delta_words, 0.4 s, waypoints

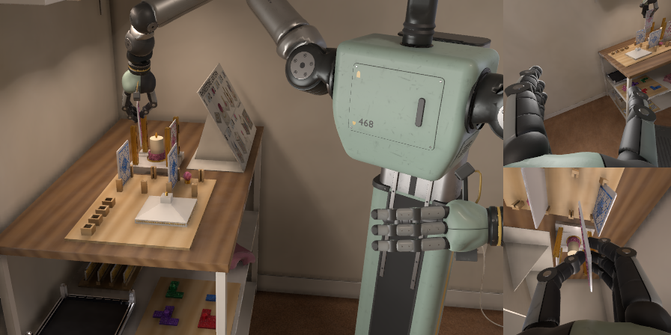R -318 484 1480, -13 94 30, -98 -7 -20, 0, tips 0 -10 145, 23 7 146, 0 7 147, -23 8 146. L 226 418 738, -94 17 30, 35 35 87, 126, tips 0 76 145, 23 -74 147, 0 -74 147, -23 -74 147. Base. Camera 1536, 1 40 92, 100 -2 0

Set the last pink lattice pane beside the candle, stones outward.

R left 41 up 29 away 45 tipnear 1 ccw 30 tipright 1 open 1t500513494i500495498m500493497r500495498 L left 1 B500500500
